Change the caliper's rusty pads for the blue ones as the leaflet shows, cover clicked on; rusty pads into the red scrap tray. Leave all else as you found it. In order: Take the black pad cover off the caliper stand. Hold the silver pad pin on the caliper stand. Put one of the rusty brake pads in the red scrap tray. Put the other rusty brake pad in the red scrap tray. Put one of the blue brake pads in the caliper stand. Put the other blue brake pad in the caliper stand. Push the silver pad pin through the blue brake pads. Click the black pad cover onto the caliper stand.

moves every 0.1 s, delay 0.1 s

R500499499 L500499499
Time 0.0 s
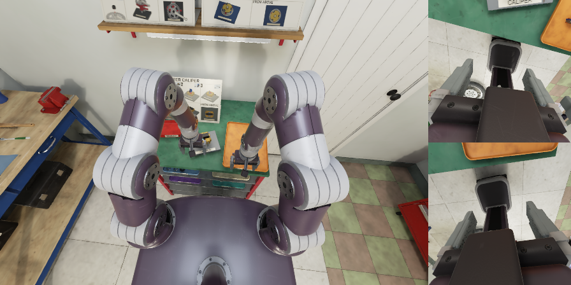C558 R533680325500600499600500496094e537555308 L475676345500600499600500496094e467557314

B503503499
B511512497
B521524495
B529534494
B535540492
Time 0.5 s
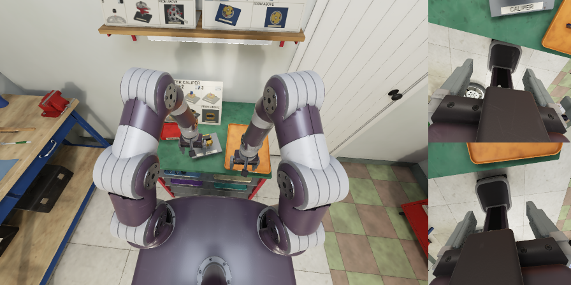C557 R532680326500600499600500496094e534555310 L474676346500600500600500496094e464557316

B537542491
B535539492
B530533493
B522525495
B511513498
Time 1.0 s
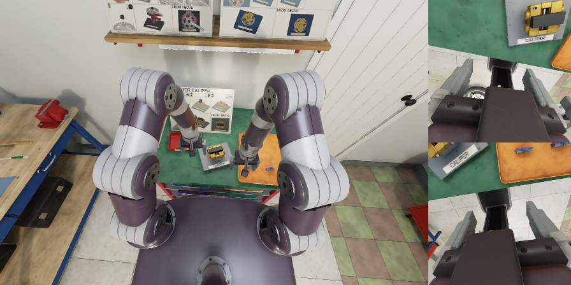C558 R534680324501600499600499496094e539555306 L476677344500600499600500496094e469557312

hold
hold
hold
hold
hold
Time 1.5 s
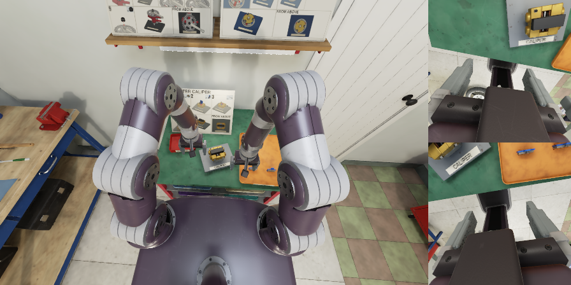C557 R533680325500600499600500496094e536555309 L475676345500600500600500496094e466557315

hold
hold
hold
hold
R501500500500499500460 L502500500
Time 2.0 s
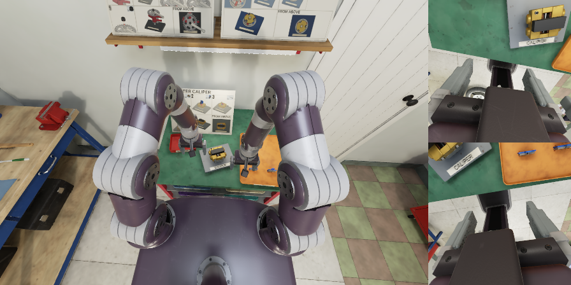C558 R533680325500600499600500496094e537555308 L475676345500600499600500496094e467557314

R506503508500492501460 L510505507500497500500
R512506518500485503463 L520510513500494500500
R518508525499478505500 L531515519500491500500
R522510529500473506500 L538518523500489500500
R524511531501471506500 L540521524500489499500
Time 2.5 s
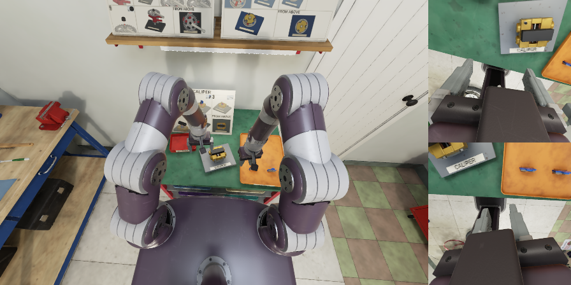C558 R540684336493600497596507527036e546560314 L488683353499600499600501509094e475565320

R523511531502470506500 L538524523501489499500
R522511531503470506500 L532528520501490499500
R522510531503471506500 L525530516501491499500
R522510532504471506500 L518526512501493499500
R522510531505471506500 L512518508501496499500
